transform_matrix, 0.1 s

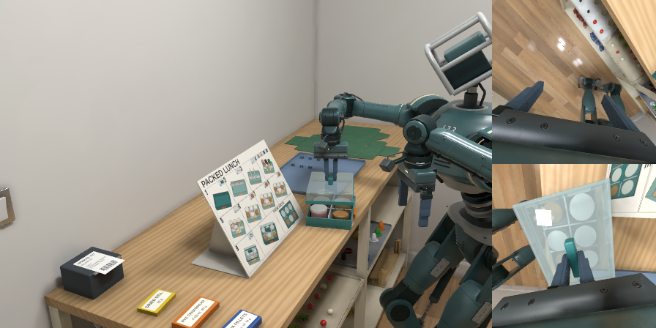R 412 -148 134, -2 3 -100, 95 -30 -3, 15. L 337 328 220, 0 0 -100, 0 -100 0, 110. Base. Camera 841 1389 751, -8 -94 -34, -99 10 -3
right matrix: 0.305 0.952 -0.025 0.412 0.952 -0.304 0.030 -0.148 0.021 -0.033 -0.999 0.134; gripper: 0.015
left matrix: 1.000 -0.001 0.001 0.337 -0.001 -1.000 -0.004 0.328 0.001 0.004 -1.000 0.220; gripper: 0.110
base: 0.000 0.000 0.000

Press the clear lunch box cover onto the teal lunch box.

right matrix: 0.362 0.932 -0.023 0.413 0.932 -0.361 0.032 -0.135 0.021 -0.033 -0.999 0.128; gripper: 0.000
left matrix: 1.000 -0.001 0.001 0.337 -0.001 -1.000 -0.005 0.327 0.001 0.005 -1.000 0.220
